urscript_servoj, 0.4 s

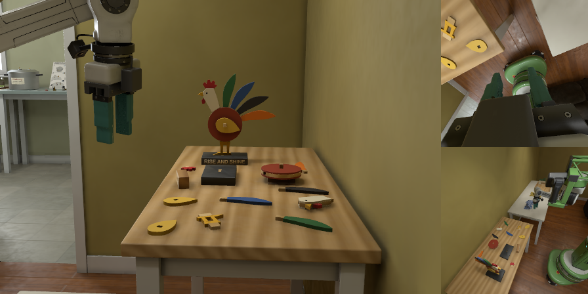R joints -76 -56 90 129 72 -111 43, 609 -256 1042, -6 15 -99, -33 -93 -12, 46. Torso joints 580. Base. Camera 842 -1067 1175, -6 98 -19, 100 6 0
servoj([-1.3246, -0.9717, 1.5746, 2.2592, 1.2601, -1.9413, 0.7486])
rq_move(131)
set_torso([0.580])
set_base([0.000, 0.000, 0.0000])

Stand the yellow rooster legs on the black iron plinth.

servoj([-1.5490, -0.9011, 1.5545, 2.0790, 1.2588, -1.8524, 1.0943])
set_base([0.000, 0.000, -0.0002])
